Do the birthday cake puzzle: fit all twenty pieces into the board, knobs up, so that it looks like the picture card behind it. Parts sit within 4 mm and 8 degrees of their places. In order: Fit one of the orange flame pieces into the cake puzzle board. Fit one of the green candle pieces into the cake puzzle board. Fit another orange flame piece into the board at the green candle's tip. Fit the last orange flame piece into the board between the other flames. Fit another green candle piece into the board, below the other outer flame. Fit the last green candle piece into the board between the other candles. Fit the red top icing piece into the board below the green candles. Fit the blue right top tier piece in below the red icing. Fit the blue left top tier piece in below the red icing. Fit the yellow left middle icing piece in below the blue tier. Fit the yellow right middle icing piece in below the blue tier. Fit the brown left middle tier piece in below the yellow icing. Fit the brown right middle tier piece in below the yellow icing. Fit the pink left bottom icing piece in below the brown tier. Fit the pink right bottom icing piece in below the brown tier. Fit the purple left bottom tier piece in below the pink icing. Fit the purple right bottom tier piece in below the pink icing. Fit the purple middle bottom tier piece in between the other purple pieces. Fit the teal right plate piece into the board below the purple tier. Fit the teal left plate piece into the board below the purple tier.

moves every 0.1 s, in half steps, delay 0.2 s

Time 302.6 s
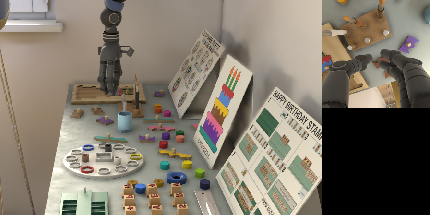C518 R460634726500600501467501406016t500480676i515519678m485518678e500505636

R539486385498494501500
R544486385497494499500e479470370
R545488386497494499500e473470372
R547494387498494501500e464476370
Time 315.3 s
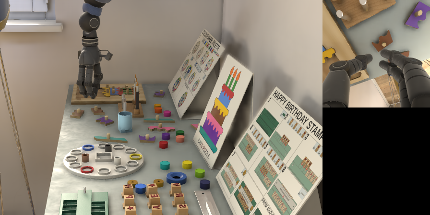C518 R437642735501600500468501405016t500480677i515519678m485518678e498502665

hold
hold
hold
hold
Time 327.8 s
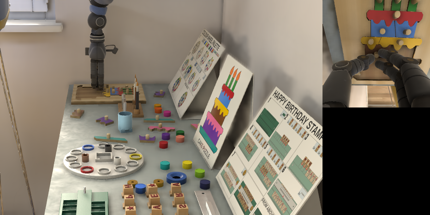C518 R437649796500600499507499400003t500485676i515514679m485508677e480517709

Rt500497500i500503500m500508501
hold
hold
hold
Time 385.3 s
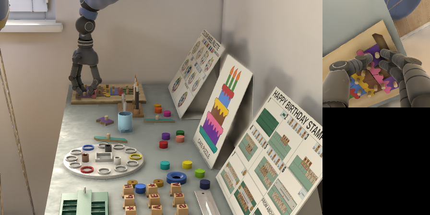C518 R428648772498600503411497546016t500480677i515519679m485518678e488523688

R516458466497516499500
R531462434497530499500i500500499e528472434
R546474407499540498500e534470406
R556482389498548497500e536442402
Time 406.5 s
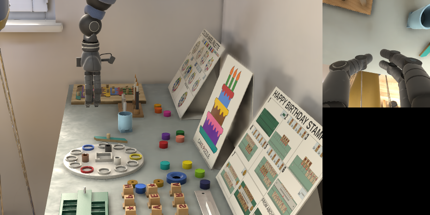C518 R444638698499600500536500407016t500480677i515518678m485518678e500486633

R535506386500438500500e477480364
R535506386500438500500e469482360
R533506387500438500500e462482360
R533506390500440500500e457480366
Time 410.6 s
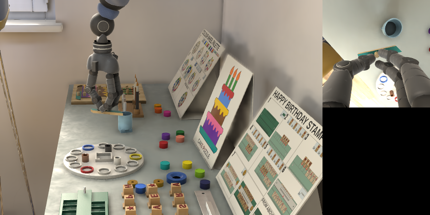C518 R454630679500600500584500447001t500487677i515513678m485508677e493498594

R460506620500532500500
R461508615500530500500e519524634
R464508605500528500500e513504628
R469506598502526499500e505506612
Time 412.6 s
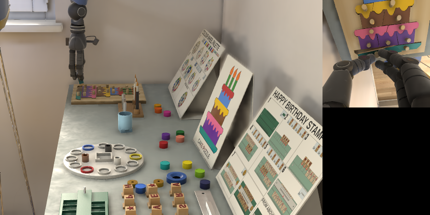C518 R417639796499600499489499401001t500487677i515513678m485508677e476516715

hold
hold
R499496498502500499500
hold
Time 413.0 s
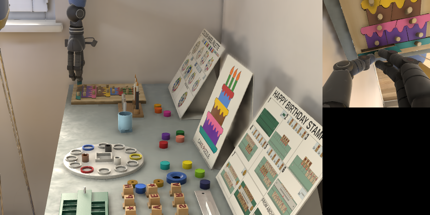C518 R415642800500600499485499401001t500487677i515513678m485508677e473517719

R499502498502502499500
R498512497502506496500
R497520495502508496500
R495520496
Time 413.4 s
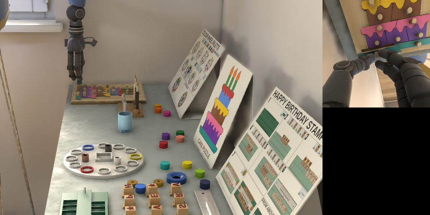C518 R415642801500600500484500401001t500487677i515513678m485508677e474518719

R498518497
R499516498
R499512498
R498508501
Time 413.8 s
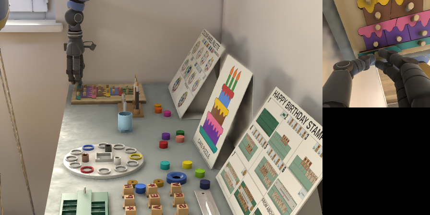C518 R415647800502600501481501402001t500487677i515513678m485508677e473521719

R498504501
hold
hold
hold
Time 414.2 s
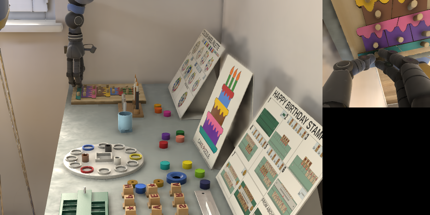C518 R415649800502600501481502402001t500487677i515513678m485508677e472522719

hold
Rt500502499i500497499
Rt500501500i500499500
Rt500499500i500501500m500502500
Rt500497500i500503500m500503500
Rt500496500i500504500m500505500
Rt500494500i500505500m500508501
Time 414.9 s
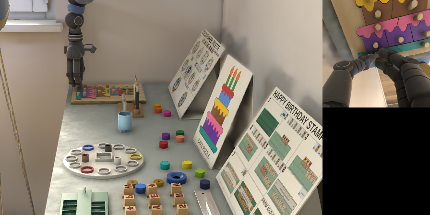C518 R415649800502600501481502402002t500486677i515514679m485508677e472522719

Rt500496500i500503500m500507501
hold
Ri500500499m500503500
hold
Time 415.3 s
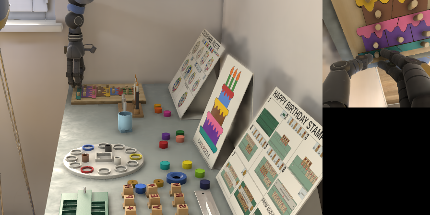C518 R415649800502600501481502402014t500481677i515519679m485516678e472522719

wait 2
R497494499
R497486499
R499472498
R499454498
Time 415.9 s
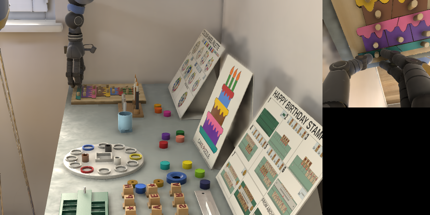C518 R415648800502600501481502402016t500480677i515519678m485518678e472522719

R499452498
R499472498
hold
hold
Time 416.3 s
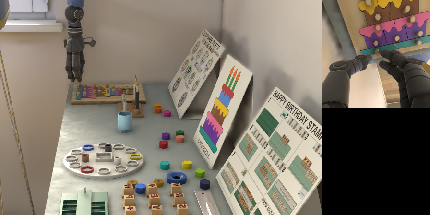C518 R415640800502600501481502402016t500480677i515519678m485518678e474517718

R498498501
R503488498t500492500i500507500m500508500
R517466493t500484500i500516500m500516500
R533438488t500477500i500523500m500523500
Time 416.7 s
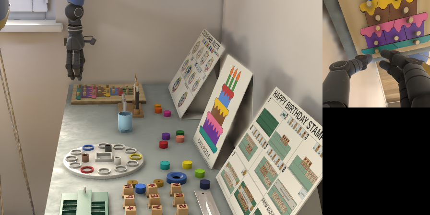C518 R416639800502600501481502402019t500478677i515520678m485520678e474516718

R550410481t500480500i500520500m500520500
R559390477498500501500
R564386477
R564386477
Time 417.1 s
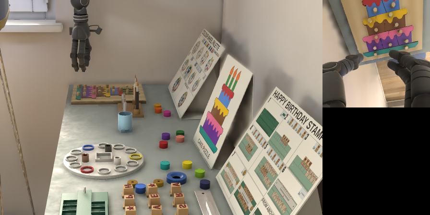C518 R425623797502600501481502402066t500454677i515543678m485543678e481505711

R564384477497500502500
R562386478
R563384480
R557396481498500501500e516412451
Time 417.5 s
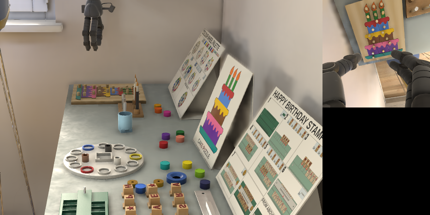C518 R439599792501600501481501402069t500453677i515545678m485545678e487488700

R545416485e502396467
R529446490e493406483
R512472497e494446492
Re498482497
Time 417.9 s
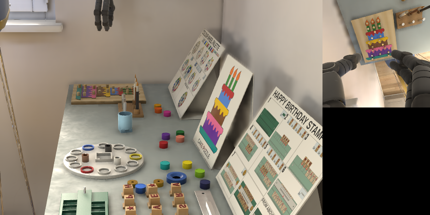C518 R448582788501600500481500402070t500453677i515545678m485545678e488469693

R498500501
hold
hold
hold
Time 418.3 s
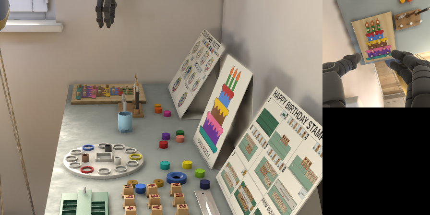C518 R449581788500600500481500402070t500453677i515545678m485545678e488466692

hold
hold
hold
hold
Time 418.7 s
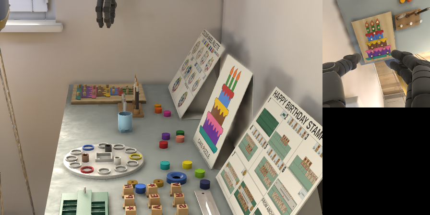C518 R449581788500600500481500402070t500453677i515545678m485545678e488466692

hold
hold
hold
hold
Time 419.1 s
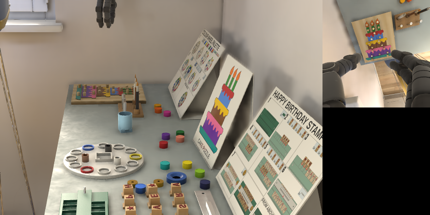C518 R449581788500600500481500402070t500453677i515545678m485545678e488466692

done
